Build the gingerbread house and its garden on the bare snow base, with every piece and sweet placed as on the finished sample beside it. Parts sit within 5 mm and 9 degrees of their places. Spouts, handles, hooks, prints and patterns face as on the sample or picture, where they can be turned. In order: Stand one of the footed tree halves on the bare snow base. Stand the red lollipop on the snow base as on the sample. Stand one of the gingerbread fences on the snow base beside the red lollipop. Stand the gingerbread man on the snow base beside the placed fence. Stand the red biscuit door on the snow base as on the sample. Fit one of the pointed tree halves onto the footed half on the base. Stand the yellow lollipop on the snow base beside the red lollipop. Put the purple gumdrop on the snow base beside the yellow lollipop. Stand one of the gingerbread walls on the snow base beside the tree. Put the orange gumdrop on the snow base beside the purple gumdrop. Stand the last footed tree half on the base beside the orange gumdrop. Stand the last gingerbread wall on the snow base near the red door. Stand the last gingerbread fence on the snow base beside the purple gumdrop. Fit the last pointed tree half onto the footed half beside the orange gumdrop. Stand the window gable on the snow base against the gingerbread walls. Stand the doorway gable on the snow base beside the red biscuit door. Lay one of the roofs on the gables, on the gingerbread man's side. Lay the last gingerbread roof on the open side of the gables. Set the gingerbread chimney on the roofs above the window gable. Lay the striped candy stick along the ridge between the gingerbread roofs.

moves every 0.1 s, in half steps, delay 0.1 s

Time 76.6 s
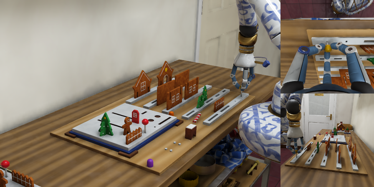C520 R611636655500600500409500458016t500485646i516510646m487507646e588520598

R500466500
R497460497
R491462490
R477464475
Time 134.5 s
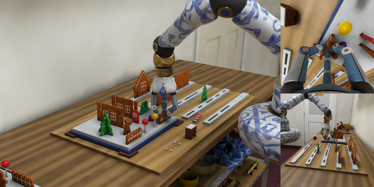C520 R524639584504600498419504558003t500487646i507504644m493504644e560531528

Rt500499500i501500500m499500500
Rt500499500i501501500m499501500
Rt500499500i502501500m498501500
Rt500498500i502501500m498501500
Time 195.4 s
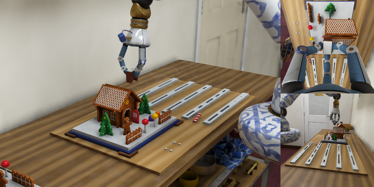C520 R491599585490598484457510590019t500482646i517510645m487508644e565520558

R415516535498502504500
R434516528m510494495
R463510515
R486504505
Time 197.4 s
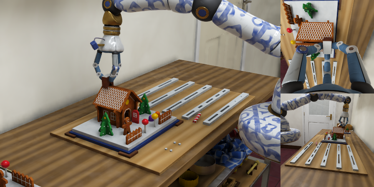C520 R475607592495599485457511590019t500482646i517509645m487508645e552541566

hold
Rt501516492m505495497
Rt501512494i489487492m504496498
Rt500504498i496495498m501499499
Rt500499500i501500500m500501500
Rt500499500i501501500m499501500
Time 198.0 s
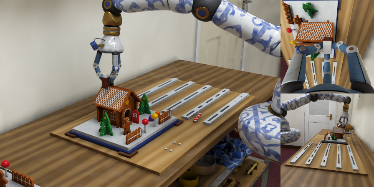C520 R475608592495599485457511590022t500480646i518510646m486508645e552541566

Rt500499500i501501500m498501500
Rt500499500i502500500m497501500
Rt500494500i505502500m493504501
Rt500490500i509505500m491505501
Rt500492500i506504500m492505501
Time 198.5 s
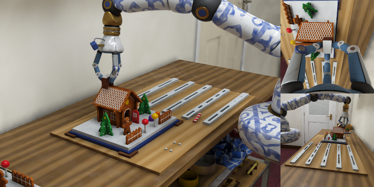C520 R475608592495599485457511590031t500476646i522512646m482511645e552541566

Rt500496500i503502501m494503501
hold
hold
Rt500498501i502501501m497502501
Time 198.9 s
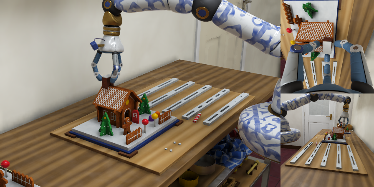C520 R475608592495599485457511590044t500469646i527515647m474514646e552541566

Rt500485504i512508503m486508504
Rt500467504i528517503m471517504
Rt500459500i538522500m462522500
Rt500465496i533519496m467519496
Rt500479496i520511496
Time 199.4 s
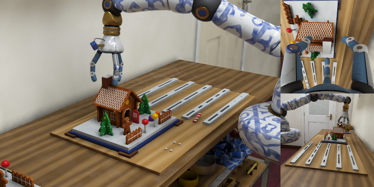C520 R475608592495599485457511590117t500433650i558534650m442533650e552541566

hold
hold
hold
hold
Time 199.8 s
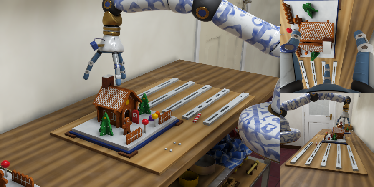C520 R475608592495599485457511590142t500418647i571541647m429541647e552541566

R501484499t500509500i495497500m505497500
R501468499t500512500i490494500m510494500
R501458501t500511500i490495500m510494500
R501460501t500508499i491495499m510495499
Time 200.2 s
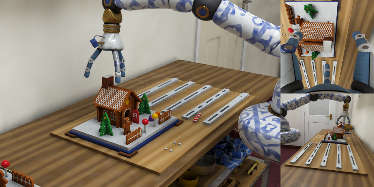C520 R475603592494599486457511590130t500428647i564537647m436536647e552540567

R508468500501498499500t500506500i491495500m510495500
R518478502503496500500t500505500i491495500m510494500
R537488504504490502500t500505500i490494500m511494500
R554496505506486500500t500506500i490494500m510494500e534440466
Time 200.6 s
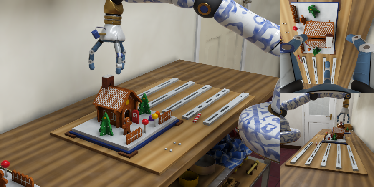C520 R477597593495599487455509589107t500436647i553531647m448530647e555534565

R566500504507484499500t500507500i490494500m510494500
R572506504510482499500t500508500i490494500m510494498
R575516507510480499500t500509500i490494496m510494494
R573524506510482499500t500509500i490494492m510494491
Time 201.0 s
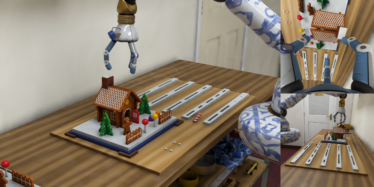C520 R492598594496600492444504583082t500445647i541524647m461523645e565520558

R571530506510482499500t500509500i490494488m511493488
R568534506509484498500t500510496i490494489m510494491
R566536507507484499500t500511491i490495493m509495495
R563540507507484499500t500512488i491495497m509495499
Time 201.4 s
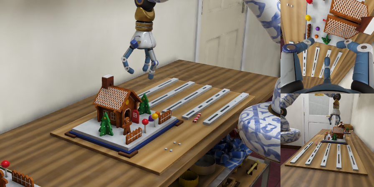C520 R507605595497600498434499575053t500457645i527516634m474515633e574512555

R565542505508484500500t500512490i495497500m505498500
R562544505508484500500t500510494i496497500m504498500
R562544505507484499500t500507498i497498500
R559546505507486499500t500506499
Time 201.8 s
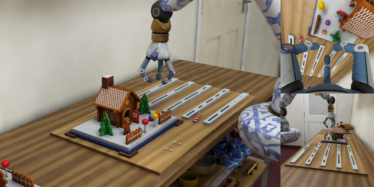C520 R520614596496600503425495566033t500472633i520512633m481511633e580508555

R559546505507486499500t500505500
R559546505509486498500t500505500
R559546505508486500500t500503500
R559548505508486500500
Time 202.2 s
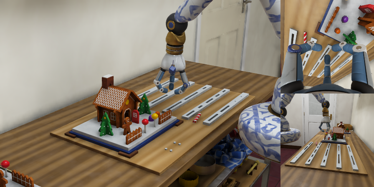C520 R533624597496600508418492557027t500478633i519511633m482511633e583506556

R559548508507486499500
R558548507507486499500
R556548505507486499500
R554544505507486499500
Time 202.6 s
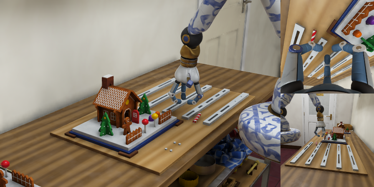C520 R545635599495599513413489547026t500479633i519511633m482511633e583507558

R545538505506488500500
R534528504503492500500
R518514502503496500500
R506504500
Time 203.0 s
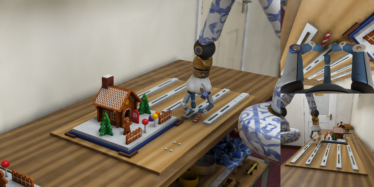C520 R554642600494599516409488540026t500479633i519511633m482511633e582508562

hold
hold
R500500500
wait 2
R501502501
hold
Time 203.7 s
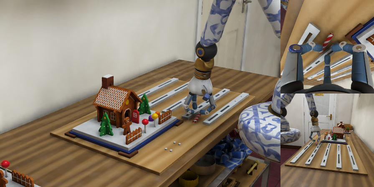C520 R554643599494598517409488540026t500479633i519511633m482511633e582508562

R500500500
hold
hold
R497504497496498493500
R495510494493496487500
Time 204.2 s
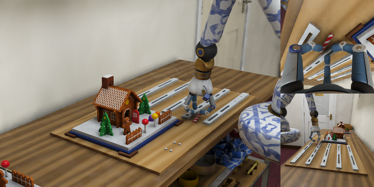C520 R554643599495599515409490539026t500479633i519511633m482511633e581508562

R495514494494496484500
R496518496495496486500
R497524497
R499528499
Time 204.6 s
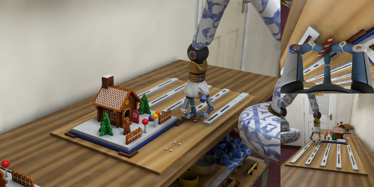C520 R553647598504599512407500537026t500479633i519511633m482511633e575513562

R500518500
R500508497499500499500
hold
Rm499501503
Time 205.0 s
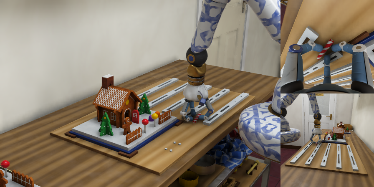C520 R553649598505599512407500537026t500479633i519511633m482510630e573514562

hold
R501512499m499501504
R501516499
R500500500500500500500m499502505
hold
Rm498502505
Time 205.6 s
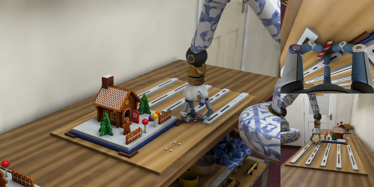C520 R553648598504599513407499537026t500479633i519511633m482510632e573513561

R500504500497500500500
hold
Rm497503504
R501504499t500503500i497498500m502500502
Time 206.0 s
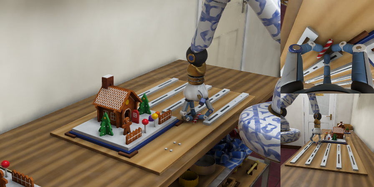C520 R553648598504599512407499538025t500479633i519511633m482509633e574513562

Rt500505500i496498500m505498500
Rt500505500i496498500
Rt500504500i495498500m506497499
Rt500504500i496498500m505497500
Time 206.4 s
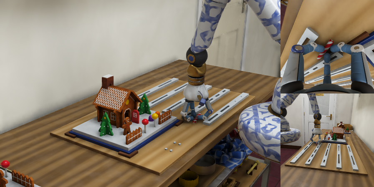C520 R553649598504599512407500538015t500484633i514508633m487507633e573514562

Rt500501500i496497500m505497500
Rt500499500i496497500m499500500
Rt500499499i495497499
Ri495497499m498500499
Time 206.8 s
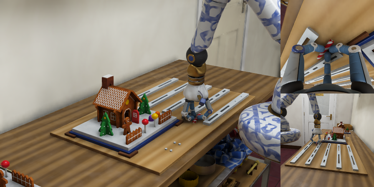C520 R553649598504599512407500538012t500483633i510506633m489507633e573513562

Rt500501499i499499499m501499499
Rt500504499i498498498m504497498
Rt500506497i496496496m507496496
hold
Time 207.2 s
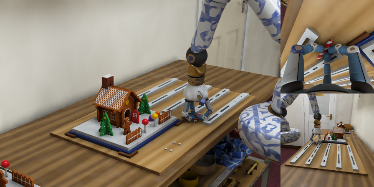C520 R553649598504599512407500537009t500484633i508506632m491506632e573513562

R500494500i497495497m503496497
R500486500m501497499
R500480500i499495498
R500476500
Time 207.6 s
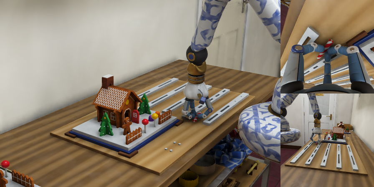C520 R553645598504599512407500537007t500483633i507506632m493506631e575512561

R499466499500498500500
R493456498500496500500
R485444495499492499500i500494498m500497500
R473438492499484499500t500505497i497496497m502499498
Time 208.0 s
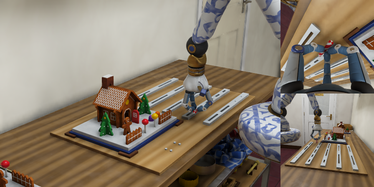C520 R552637598504599511406500534006t500484633i507506632m493503631e582507558

R459436488500476500500
R448442485500470500500
R441452483500466500500
R440460482500464500500
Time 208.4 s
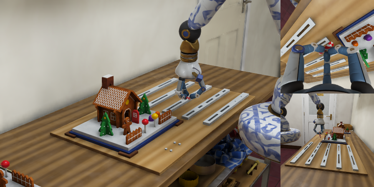C520 R541625595502599512401500514005t500484633i506507632m493503630e587504555

R439468481500464500500
R437472482499464501500
R436472480499462501500
R436472480499462501500
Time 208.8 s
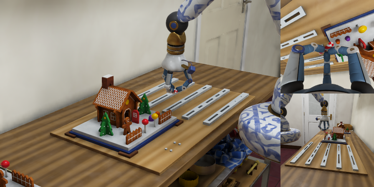C520 R528618591499599512401500487005t500484633i506507632m493503630e586505555

R437474482500462500500
R437474482500464500500
R439472481499464501500
R439472481499462501500
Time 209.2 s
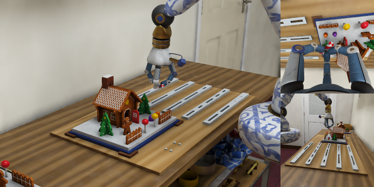C520 R514612587496599511408500460005t500484633i506507632m493503630e582507555

R437472482499462501500
R436476480499462501500
R436480480500462503500
R436488480500462503500
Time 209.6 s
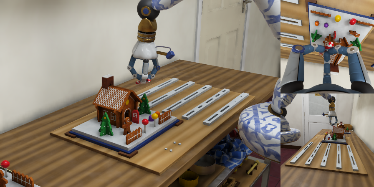C520 R500607583493599509423500436005t500484633i506507632m493503630e576511557

R440498482499466501500
R445510485499470501500
R458520487499476501500
R472524490500482503500
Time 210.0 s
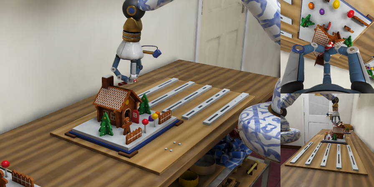C520 R489609579491599506439500421005t500484633i506507632m493503630e568517558

R486516497
hold
R500500500
R501500499500500500500
hold
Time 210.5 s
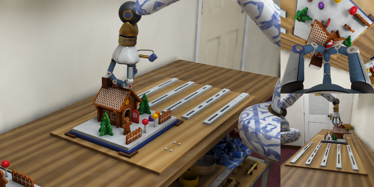C520 R487611579490599506443499418005t500484633i506507632m493503630e567518559

R500500500504500504500
R497500500507502510500
R499500499511504515500
R499500501515504516500
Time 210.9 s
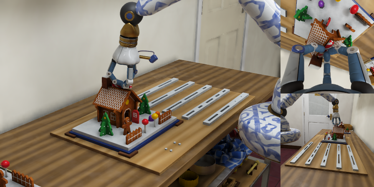C520 R486611579485598509442499419005t500484633i506507632m493503630e569516557

R499498499514502515500
R499500499508502512500
R500504500
R501506501501500501500
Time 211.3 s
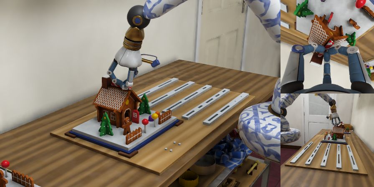C520 R486611579476596517441500420005t500484633i506507632m493503630e572514553

R499508501
R500510500
R500510500
R500508500
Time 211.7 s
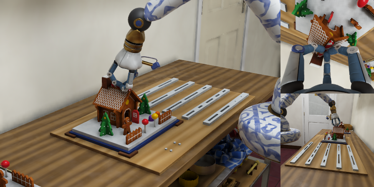C520 R486613579476595518441500419005t500484633i506507631m493503629e571514553

hold
hold
hold
R500500500
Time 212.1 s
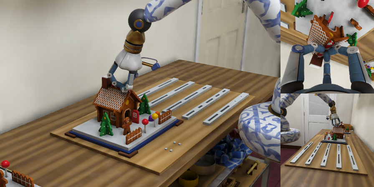C520 R486613579476595518441500419005t500484633i506507631m493503629e571515553

hold
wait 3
R500500500
hold
hold
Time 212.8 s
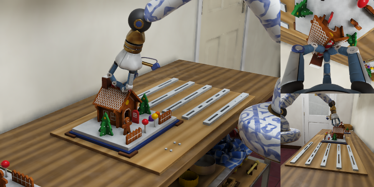C520 R486613579476595518441500419005t500484633i506507631m493503629e571514553

hold
Rt500504497i499496498
R500504500t500501498i503498499m498503501
Rt500497499i509502501m492506503
R501504501t500495500i512504502m489508504
Rt500495501i512504502m489507504
Ri507503502
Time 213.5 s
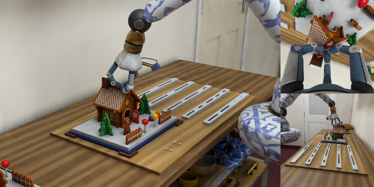C520 R486613579476596518441500419019t500481632i514509631m486509632e571515553

R500500500i505501501m497501500
Ri503500501
R500494500
R500472500
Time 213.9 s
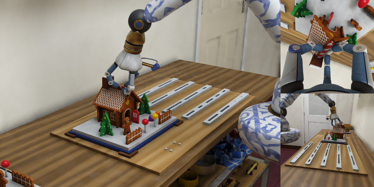C520 R486613579476596518441500419027t500479633i519511632m481511632e571514553

R501454501t500496500i504502501m497502501
R504450504t500493500i505503500m495504500
R509456513t500494500m495503500
R525466536
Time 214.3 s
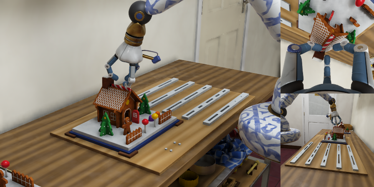C520 R486604580476595518441500420036t500474633i523513633m478513633e575511554

R540476558
R552486574
R556492582
R557496583
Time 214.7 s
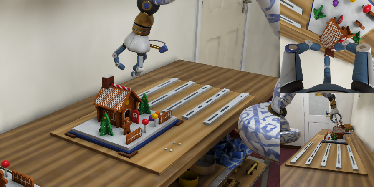C520 R496600592476595518441500419040t500472633i525514633m476514632e583507559

R556498579
R548500567
R535500550
R517500525
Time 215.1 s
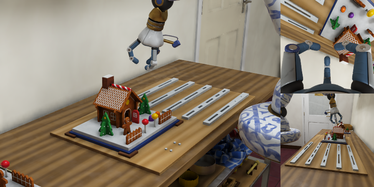C520 R507600608476596518441500419040t500472633i525514633m476514632e588505564

hold
hold
hold
hold
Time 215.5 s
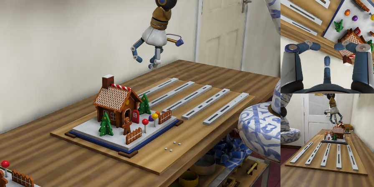C520 R508600610476596518441500419040t500472633i525514633m476514632e588505565

hold
hold
hold
hold
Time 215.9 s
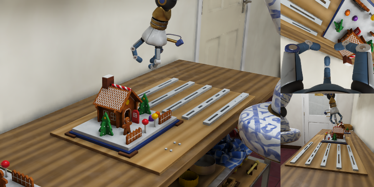C520 R508600610476596518441500420040t500472633i525514633m476514632e588505565

hold
hold
hold
hold
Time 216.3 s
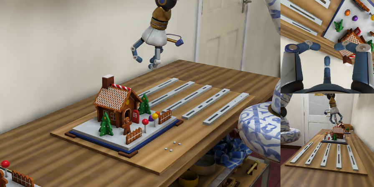C520 R508600610476596518441500420040t500472633i525514633m476514632e588505565

done
